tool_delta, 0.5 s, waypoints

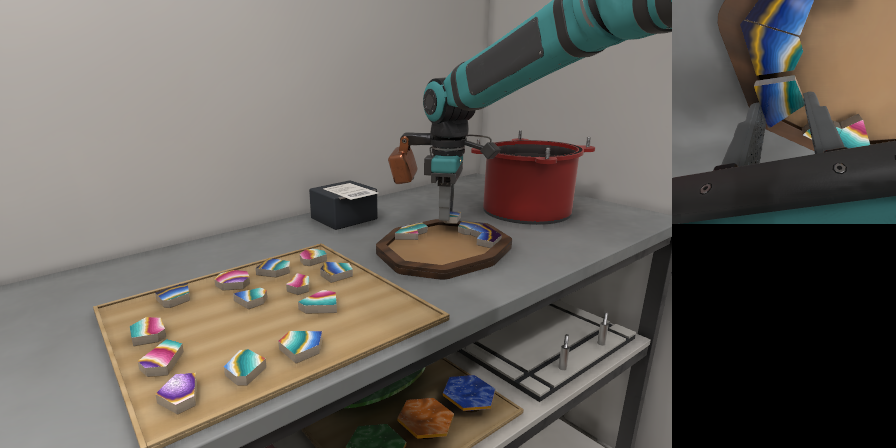R 215 307 927, 0 100 1, -36 1 -93, 37. Camera 359, -1 33 94, 100 4 0

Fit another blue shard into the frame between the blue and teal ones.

R501501510500500500463
